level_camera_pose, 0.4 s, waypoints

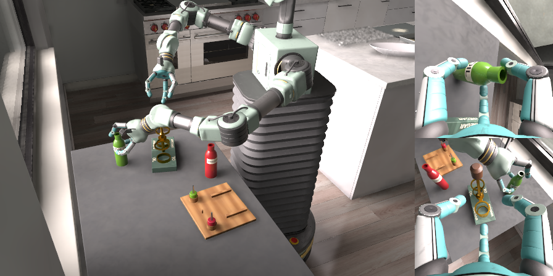R -188 650 1301, -9 67 -74, -82 37 43, 74, tips 0 -45 147, 39 23 147, -39 23 146. L -344 778 1152, -76 61 19, -60 -79 15, 67, tips 0 42 146, 36 -21 146, -35 -21 146. Base. Camera 880, 0 55 84, 100 0 0
R453663575491567426418537543074t500500500i500500500m500500500 L414694538424561519440421515067t500500500i500500500m500500500 B500500500

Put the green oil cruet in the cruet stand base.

R453663575491567426418537543075 L414694538424562519440421515038t500497500i488507500m512507500
